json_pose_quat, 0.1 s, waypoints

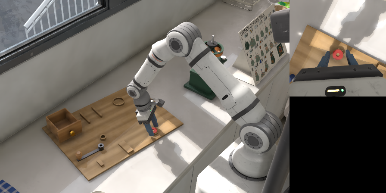R 524 11 30, -32 -15 -94, -42 91 0, 52. Base. Camera -281 953 1233, 52 -57 -64, -73 -69 2
{"arm": {"position": [0.524, 0.011, 0.030], "rotation": [0.174, 0.210, -0.961, 0.040], "gripper": 0.052}, "base": [0.000, 0.000, 0.000]}

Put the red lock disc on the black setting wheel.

{"arm": {"position": [0.523, 0.011, 0.030], "rotation": [0.172, 0.212, -0.961, 0.038], "gripper": 0.012}}
